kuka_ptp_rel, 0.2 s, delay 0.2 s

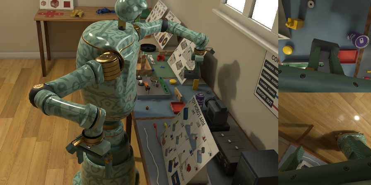R joints 107 132 -90 107 -137 123 -137, 127 -638 248, 1 1 -100, -94 35 0, 110. L joints 95 65 -94 100 119 -102 72, 474 375 204, 2 1 -100, 9 -100 -1, 23. Torso joints 345. Base. Camera 379 -1350 982, -13 86 -50, 98 19 6

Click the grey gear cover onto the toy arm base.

L: PTP_REL {A1 0.89, A2 4.27, A3 3.03, A4 4.41, A5 3.95, A6 -4.67, A7 -17.16}
L: GRIP(13.3)
